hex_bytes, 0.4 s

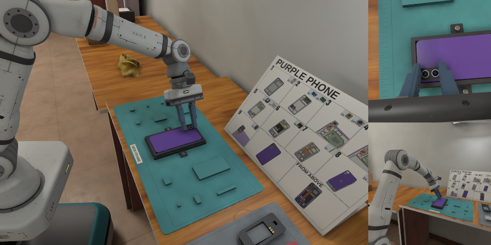R 46 477 536, 24 84 -49, -90 1 -43, 26. Base. Camera 513, 4 66 75, 100 -6 0

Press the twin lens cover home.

79D8068A9800800800C9F800800800
